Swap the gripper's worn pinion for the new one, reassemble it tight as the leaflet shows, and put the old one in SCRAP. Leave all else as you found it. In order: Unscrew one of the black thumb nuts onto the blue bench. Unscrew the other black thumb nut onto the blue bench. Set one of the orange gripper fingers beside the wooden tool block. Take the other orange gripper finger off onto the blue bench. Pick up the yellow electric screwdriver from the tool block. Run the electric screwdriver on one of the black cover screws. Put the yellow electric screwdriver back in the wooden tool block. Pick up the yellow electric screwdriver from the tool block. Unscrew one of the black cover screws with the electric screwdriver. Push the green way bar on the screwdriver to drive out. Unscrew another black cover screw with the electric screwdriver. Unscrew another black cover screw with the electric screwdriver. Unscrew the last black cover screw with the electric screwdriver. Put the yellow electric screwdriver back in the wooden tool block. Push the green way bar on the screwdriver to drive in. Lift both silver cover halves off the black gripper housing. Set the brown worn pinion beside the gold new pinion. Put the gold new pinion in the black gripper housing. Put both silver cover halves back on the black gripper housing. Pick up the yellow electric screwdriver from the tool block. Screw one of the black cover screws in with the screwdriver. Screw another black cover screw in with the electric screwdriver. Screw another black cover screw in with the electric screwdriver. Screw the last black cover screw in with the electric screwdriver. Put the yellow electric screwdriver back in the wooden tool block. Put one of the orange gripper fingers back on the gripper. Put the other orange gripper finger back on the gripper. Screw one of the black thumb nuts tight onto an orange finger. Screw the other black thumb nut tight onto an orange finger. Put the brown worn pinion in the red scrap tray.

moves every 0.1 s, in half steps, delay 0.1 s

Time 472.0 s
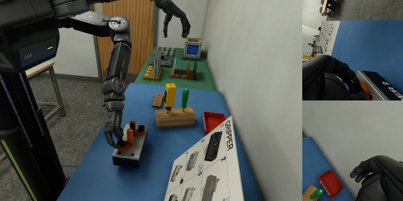C531 R524531433502600499599499512058t512504605i518574606m503575606r489575602l477577591e447500377 L474614369542589484536500593018t518473603i520443605m505441606r491464547l482465543e465533459

Lt495496499i500502499m500505498
Lt501500500i500499500m500499500r500501501
Lt500501500
Lt499502500i500499500m500499500
Lt498503500i500498500m500498500
Lt499503500
Li499498500m500498500
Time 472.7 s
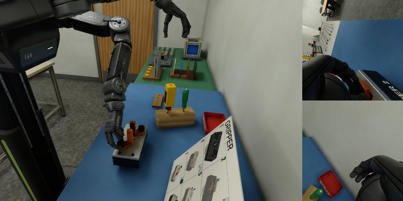C531 R524531433502600499599499512058t512504605i518574606m503575606r489575602l477577591e447499377 L475614369542589484536500593025t518476603i520440605m505438606r491465548l482465543e465533459

Lm500499500
L494500500500478500500
L497498497501440499500t499502500i500501500m500501499r500500501l500500501e482590524
L500496497500404497500t497503501l501502502e469610507
L504494496498384496500t495503501i501500500m500502499r500501505l501502506
L502494494497384497500t496498501m500506500r500501507l501502506
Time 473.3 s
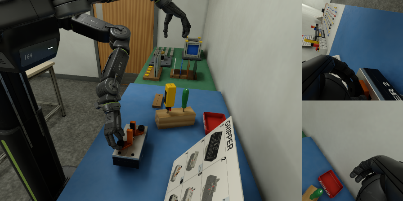C531 R524531433502600499599499512058t512504605i518574606m503575606r489575602l477577591e447499377 L474614370544590497509499600028t517479604i520439605m505438606r491465549l482466544e463544462

L500496494497394497500
L500496497500422497500t499496500m500505500e456556447
L497498500500456497500t500496500m500500499
Lt500497499i499502500m500503499e480530490
Lt502484494i499509498m500509496r500500498l500499499
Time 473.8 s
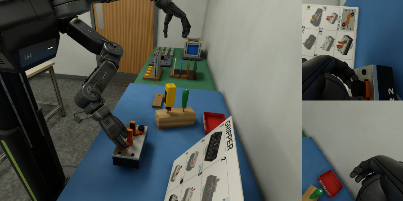C531 R524531432502600499599499512058t512504605i518574606m503575606r489575602l477577591e447500377 L475614370537589525444500583023t513476605i520438605m505443606r492466556l482468550e454559452

L499498501501502499500t503477491i498513497m499514495l500500498e490516502
L497498500501504499500r500500497e495508503
L497498500500514500500t503477490i498514496m499513495l501500498
L496498502500530500500t503476489m500511495r500500498l501500498
L495498503500544500500t503474489i499515496m500512495r500500498
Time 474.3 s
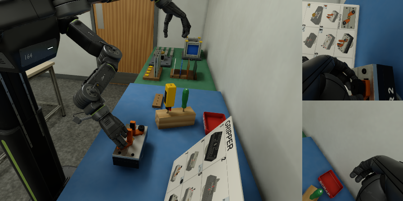C531 R524531433502600499599499512058t512504605i518574606m503575606r489575602l477577591e447499377 L475614370538589525444500583018t513473604i519440605m504446604r492466553l482467548e452561452

L496498504500550500500i499516496r500500498l500500498
L495498503500552500500i499518495r500500498l500500498
L495498503500550500500t500472486i498520494m501514493r500500498
L495498503500540500500i498521493r500499498l500499498e519476527
L493498502500524500500t498472486i498523493m501515493
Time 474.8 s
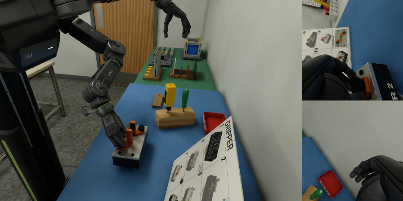C531 R524531433502600499599499512058t512504605i518574606m503575606r489575602l477577591e447499377 L475614370544589511477500597016t516471603i519438605m504447605r492467550l482467545e457558461

Lm500514494
hold
Li498523492r500499499l500499499
L494496500500500500500t506474487i498524492
hold
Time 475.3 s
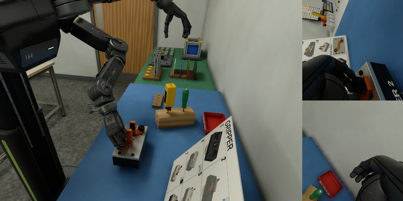C531 R525531433501600499599499512058t512504605i518574606m503575606r489575602l477577591e447499377 L476614370545589506487500599010t509468602i519439605m505451604r492466548l482466544e458556463

hold
Lt506474487i499524492m500508496r499499499
hold
Lt503485494i500514496m500504498
Lt500499500i499501500m499500500r501501501
L490498502t501502500i499499500m500499500
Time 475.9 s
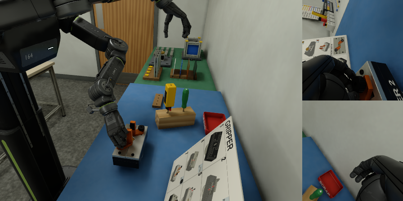C531 R525531433501600499599499512058t512504605i518574606m503575606r489575602l477577591e447499377 L477614370546589506487500599008t509467603i519439606m505454603r491464547l482465543e458556463

Lt501502500i499499500m500498500
Lt501502499i499499499m500498499
Lt501502500i499499500m500498499
Lt501512501i500493500m500488500r500500502l500501502
Lt502513502i501491500m501484501r500501503l500502504
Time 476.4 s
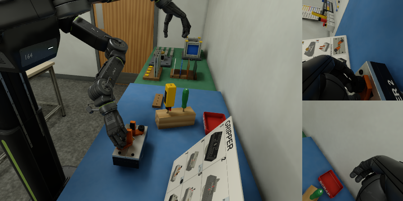C531 R524531433502600499599499512058t512504605i518574606m503575606r489575602l477577591e447499377 L476614370545589506487500599015t509470602i518435606m504450603r492465548l482465543e458556463

Lt502511502i502494500m501484501l500501503
Lt502506501i502500500m501490501r499501505l500500502
L497500500i501504500m500499501l500500501
L494500500500502500500i500505500m500503501r500499503l500500501
L492500501i500505500m500504500r500500502l500500501
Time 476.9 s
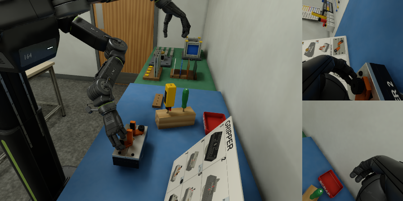C531 R524531433502600499599499512058t512504605i518574606m503575606r489575602l477577591e447499377 L476614370545589506487500599039t512484605i520431606m505433605r491467554l482467547e458556463

Li500505500r500500501l500500501
Ll501500501
L496498499500498500500l501500501
L497498500l500500501
Ll500500502
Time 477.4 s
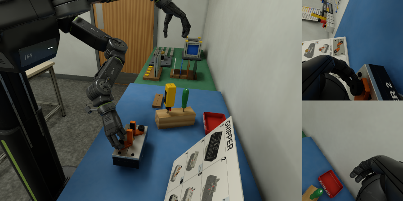C531 R524531433502600499599499512058t512504605i518574606m503575606r489575602l477577591e447499377 L475614370545589506487500599035t512484605i520436606m505436605r492466555l482467548e458556463

Li500502499
hold
Lt501499500
Lt501491498i500505499m500504499r500500499l500500499
Lt502479494i499510498m500510497r500500498l500500498
Lt503470489i498516497m499515495r500500497
L497500497500484500500t499507502i500500501m500499501r500500501l500500501
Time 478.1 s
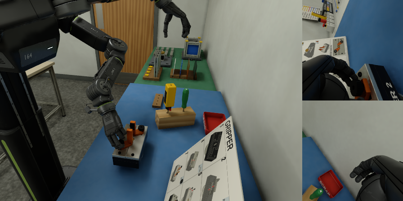C531 R524531433502600499599499512058t512504605i518574606m503575606r489575602l477577591e447499377 L475614370545589506487500599023t513475603i520439604m505440604r492466554l482467549e458556463

L495498490500452500500t499510503i500500501
L496498483500428500500t501498500i500503500m500502500l501500501
L496498483500424500500t502480494i499511498m500511497r500499498l501500498
L496498486499442499500t504467486i498516495m499516494r500500497e471516439
L497498492500468497500t504468485i498516495m499515494
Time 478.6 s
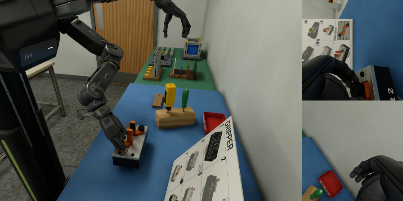C531 R524531433502600499599499512058t512504605i518574606m503575606r489575602l477577591e447499377 L475614368539589523450500587021t512476604i520442605m505443604r492466554l482467549e452562452

Lt507468485i498516495m499515494r500500498l500500498
Lr500500498
L496496499500500500500t509467484r500500498l500500498
L496496499500504500500r500500498l500499498
L496496499500514500500
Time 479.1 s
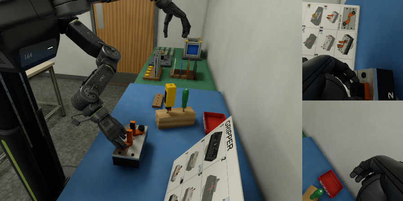C531 R524531433502600499599499512058t512504605i518574606m503575606r489575602l477577591e447499377 L474614368537589526443500582019t509476604i520444605m504445604r492466551l482467546e451562450

L494498500500528500500r500499498l500499498
L496498502500540500500
L496498504500546500500
L496498504500550500500
L495498503500550500500i498517494r500499499l500499499
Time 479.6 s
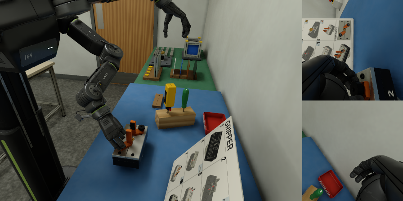C531 R524531433502600499599499512058t512504605i518574606m503575606r489575602l477577591e447499377 L474614368542589517462500592019t513475604i520442605m504445604r492466548l482465544e454560456

L496498502500542500500t504469485i498518494
L494498500500526500500
Lt500470485i498520493r499499499
hold
hold
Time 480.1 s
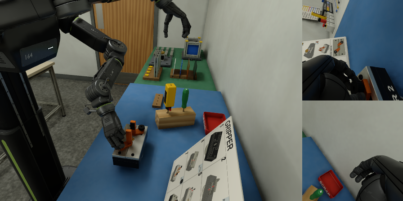C531 R524531433502600499599499512058t512504605i518574606m503575606r489575602l477577591e447499377 L475614368545589506487500599018t517473603i519441606m503445605r492465547l482465543e457557461

Lt498471486
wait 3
L497498500t497471486
hold
hold
Lt496471487m502514493
hold
hold
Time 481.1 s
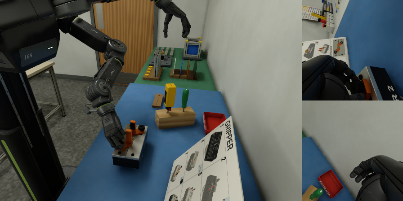C531 R524531433502600499599499512058t512504605i518574606m503575606r489575602l477577591e447499377 L475614368545589506487500599019t516474604i520441605m505445605r491464547l482464543e457557462

hold
Lt495471486
Lt497472487i498519494m499513494
Lt497486495i499509497m500507497
Lt501500500i500499500m501500500
Lt500501500m501499500
Lt500502500i500499500m501499500
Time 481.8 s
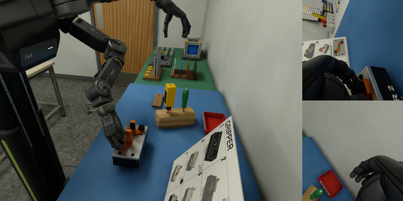C531 R524531433502600499599499512058t512504605i518574606m503575606r489575602l477577591e447499377 L475614369545589506487500599022t516475604i520439606m505443606r491464547l482464543e457557462

L497500500t499502500i500498500m500499499
Lt500503500i500497500m500498499
Lm500497499
Li500501500
L497498497500478500500m500499500
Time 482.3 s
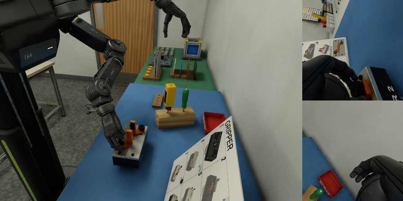C531 R524531433502600499599499512058t512504605i518574606m503575606r489575602l477577591e447499377 L474614368545589506487500599028t516479604i520436606m505440605r491464547l482464543e457557462

L498500490500444500500t497502501i500501500r500501503l500501504
L496500486500424500500t497497501i500506500m500505501r500502509l501503507
L496498486500426500500m500509501
L495498490500446497500t499495500i500506500m500505500
Lt500499500i500506500m500503500
